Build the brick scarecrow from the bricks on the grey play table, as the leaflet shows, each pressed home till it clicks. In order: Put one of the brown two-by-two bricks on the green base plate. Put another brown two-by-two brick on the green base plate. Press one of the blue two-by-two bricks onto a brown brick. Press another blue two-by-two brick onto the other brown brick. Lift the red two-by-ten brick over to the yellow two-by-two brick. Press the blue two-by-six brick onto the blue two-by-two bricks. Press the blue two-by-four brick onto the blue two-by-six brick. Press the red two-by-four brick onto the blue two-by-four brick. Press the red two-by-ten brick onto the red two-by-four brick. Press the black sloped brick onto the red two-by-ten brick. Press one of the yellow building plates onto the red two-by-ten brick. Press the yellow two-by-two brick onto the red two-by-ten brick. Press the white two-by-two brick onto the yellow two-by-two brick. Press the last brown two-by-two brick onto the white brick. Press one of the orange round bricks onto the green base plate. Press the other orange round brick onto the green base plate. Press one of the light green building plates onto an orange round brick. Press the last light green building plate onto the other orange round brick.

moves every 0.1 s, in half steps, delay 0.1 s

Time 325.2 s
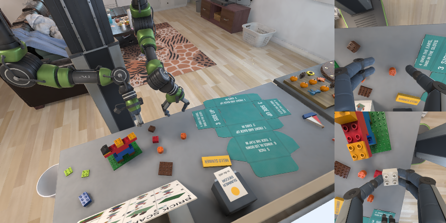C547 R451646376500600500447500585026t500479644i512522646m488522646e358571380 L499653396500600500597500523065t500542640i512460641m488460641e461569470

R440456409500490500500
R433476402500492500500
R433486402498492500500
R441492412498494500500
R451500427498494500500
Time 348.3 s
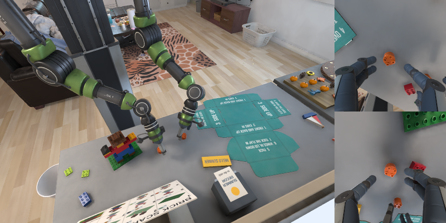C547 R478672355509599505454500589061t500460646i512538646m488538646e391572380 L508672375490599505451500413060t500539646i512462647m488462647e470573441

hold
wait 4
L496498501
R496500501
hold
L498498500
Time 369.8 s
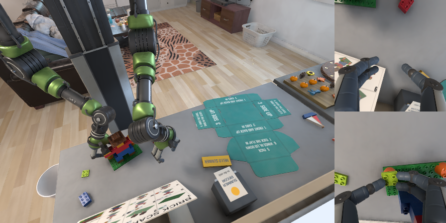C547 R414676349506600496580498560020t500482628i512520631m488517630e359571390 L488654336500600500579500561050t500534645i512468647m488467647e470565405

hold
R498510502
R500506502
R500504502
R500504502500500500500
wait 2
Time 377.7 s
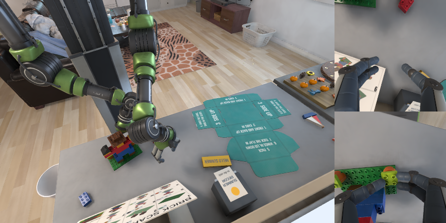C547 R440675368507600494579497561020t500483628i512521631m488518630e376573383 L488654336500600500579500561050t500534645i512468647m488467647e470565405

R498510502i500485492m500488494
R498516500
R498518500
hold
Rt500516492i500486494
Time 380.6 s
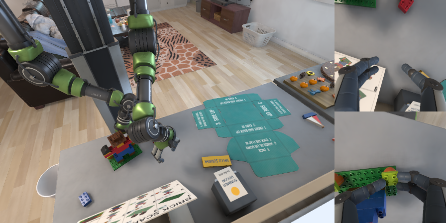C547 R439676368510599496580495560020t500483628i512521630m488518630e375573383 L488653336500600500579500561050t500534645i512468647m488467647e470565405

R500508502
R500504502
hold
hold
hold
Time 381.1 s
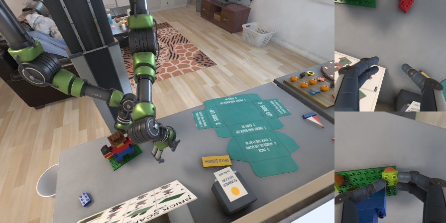C547 R439677368510599496580495560020t500483627i512521631m488519630e376573383 L488654336500600500579500561050t500534645i512468647m488467647e470565405

R500502502t500512494i500488496m500490496
R500500502t500504498i500496499m500497499
Rt500499500i500501500m500501500
R500500502t500498500i500502500m500502500
R498492502t500496500i500504500m500504500
R495482507t500495500i500505500m500505500
R485464519498496498500t500486502i500512503m500513501
R472446529495492497500t500482509i500515509m500516508
R459422519493484493500t500485509i500512507m500514508
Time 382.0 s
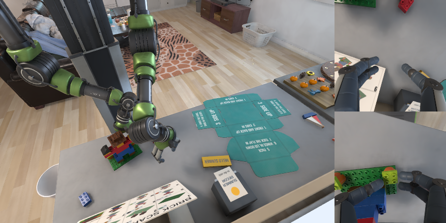C547 R439674369510599496579494561031t500477628i512526631m488524630e373573383 L488654336500600500579500561050t500534645i512468647m488467647e470565405

R453400500490478491500t500491507
R454386477486474490500i500501501
R455380463486472490500
R458378456484470488500
R458376452484468488500t500499500
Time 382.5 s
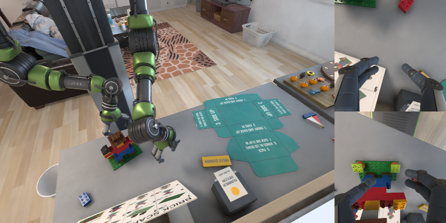C547 R430654368517598491569495572059t500461637i512538639m488538638e351570381 L488654336500600500579500561050t500534645i512468647m488467647e470565405

R460376452484468488500
R460380454484470490500
R463392460487476492500
R470408464489480494500
R477430473491486495500
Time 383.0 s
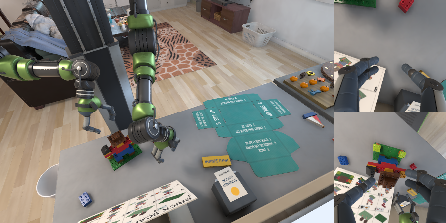C547 R422628358527595486551498586060t500461637i512538639m488538638e331562385 L488654336500600500579500561050t500534645i512468647m488467647e470565405

R485452482
R493474493495496497500
R498490498498498498500
hold
hold
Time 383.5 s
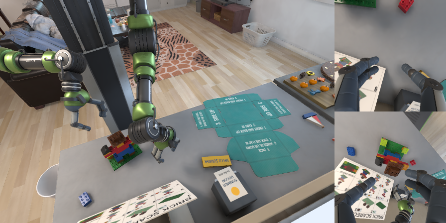C547 R419619354530594485545500589060t500461637i512538639m488538638e325558389 L488654336500600500579500561050t500534645i512468647m488467647e470565405

hold
hold
hold
R500498502
hold
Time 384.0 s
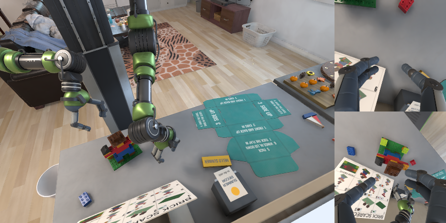C547 R419619353531594485545500589060t500461637i512538639m488538638e325558389 L488654336500600500579500561050t500534645i512468647m488467647e470565405

hold
hold
hold
hold
hold
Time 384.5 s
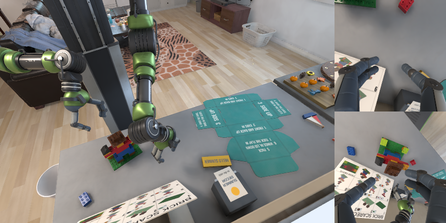C547 R419619353531594485545500589060t500461637i512538639m488538638e325558389 L488654336500600500579500561050t500534645i512468647m488467647e470565405

done
